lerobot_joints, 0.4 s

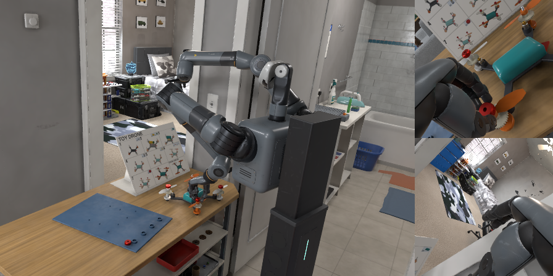R joints 142 21 -134 58 -75 70 -110, 685 -26 470, 24 -36 -90, 86 -36 37, 96, tips 17 -13 122, 29 106 123, 6 107 125, -18 107 121. L joints 108 37 -125 143 -138 78 -27, 313 122 86, 2 0 -100, -98 -21 -3, 17, tips 17 -30 123, 25 -64 124, 6 -63 123, -14 -43 56. Torso joints 633. Base. Camera -689 1024 828, 70 -64 -32, -65 -75 8
{"right_j1.pos": 141.6, "right_j2.pos": 21.4, "right_j3.pos": -133.5, "right_j4.pos": 58.1, "right_j5.pos": -75.4, "right_j6.pos": 70.4, "right_j7.pos": -110.2, "right_grip.pos": 100, "right_thumb_x.pos": 16.9, "right_thumb_y.pos": -12.7, "right_thumb_z.pos": 121.9, "right_index_x.pos": 29.1, "right_index_y.pos": 106.0, "right_index_z.pos": 123.5, "right_middle_x.pos": 5.6, "right_middle_y.pos": 107.0, "right_middle_z.pos": 124.6, "right_ring_x.pos": -18.0, "right_ring_y.pos": 106.8, "right_ring_z.pos": 121.1, "left_j1.pos": 108.5, "left_j2.pos": 36.9, "left_j3.pos": -124.7, "left_j4.pos": 143.1, "left_j5.pos": -138.3, "left_j6.pos": 77.9, "left_j7.pos": -27.1, "left_grip.pos": 18, "left_thumb_x.pos": 17.4, "left_thumb_y.pos": -29.9, "left_thumb_z.pos": 122.5, "left_index_x.pos": 25.0, "left_index_y.pos": -63.8, "left_index_z.pos": 124.5, "left_middle_x.pos": 5.6, "left_middle_y.pos": -63.1, "left_middle_z.pos": 123.1, "left_ring_x.pos": -13.6, "left_ring_y.pos": -42.7, "left_ring_z.pos": 56.1, "t1.pos": 633.5, "forward.pos": 0.0, "left.pos": 0.0, "turn_left.pos": 0.0}

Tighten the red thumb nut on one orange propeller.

{"right_j1.pos": 141.5, "right_j2.pos": 21.4, "right_j3.pos": -133.5, "right_j4.pos": 58.2, "right_j5.pos": -75.4, "right_j6.pos": 70.4, "right_j7.pos": -110.2, "right_grip.pos": 100, "right_thumb_x.pos": 16.8, "right_thumb_y.pos": -12.7, "right_thumb_z.pos": 121.9, "right_index_x.pos": 29.1, "right_index_y.pos": 105.9, "right_index_z.pos": 123.5, "right_middle_x.pos": 5.6, "right_middle_y.pos": 107.0, "right_middle_z.pos": 124.6, "right_ring_x.pos": -18.0, "right_ring_y.pos": 106.8, "right_ring_z.pos": 121.1, "left_j1.pos": 106.2, "left_j2.pos": 36.4, "left_j3.pos": -121.7, "left_j4.pos": 140.7, "left_j5.pos": -132.7, "left_j6.pos": 81.2, "left_j7.pos": -24.4, "left_grip.pos": 21, "left_thumb_x.pos": 17.4, "left_thumb_y.pos": -28.4, "left_thumb_z.pos": 122.7, "left_index_x.pos": 25.1, "left_index_y.pos": -66.0, "left_index_z.pos": 124.5, "left_middle_x.pos": 5.6, "left_middle_y.pos": -65.2, "left_middle_z.pos": 123.3, "left_ring_x.pos": -13.4, "left_ring_y.pos": -42.4, "left_ring_z.pos": 56.4, "t1.pos": 633.5, "forward.pos": 0.0, "left.pos": 0.0, "turn_left.pos": 0.0}
